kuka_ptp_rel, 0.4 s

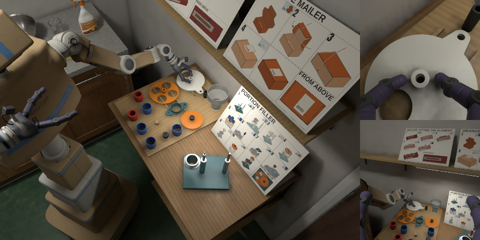R joints 81 42 -28 138 -51 4 -149, 284 -24 603, 18 98 -7, 98 -18 1, 126, tips 0 -74 146, 0 74 147. L joints 31 29 88 45 -19 -63 32, 374 731 37, 62 16 -77, 25 -97 0, 37, tips 0 28 146, 0 -26 146. Torso joints 680. Base. Camera 858 -337 1289, -26 51 -82, 89 46 0

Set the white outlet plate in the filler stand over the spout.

R: PTP_REL {A1 0.05, A2 -0.08, A3 -0.06, A4 -0.04, A5 -0.03, A6 -0.05, A7 -0.01}
L: PTP_REL {A1 0.02, A2 0.20, A3 -0.11, A4 -0.49, A5 0.15, A6 0.28, A7 -0.07}
L: GRIP(38.9)
L: SET_thumb({thumb_x 0.0, thumb_y -5.2, thumb_z -0.3})
L: SET_index({index_x 0.0, index_y 5.7, index_z -0.1})
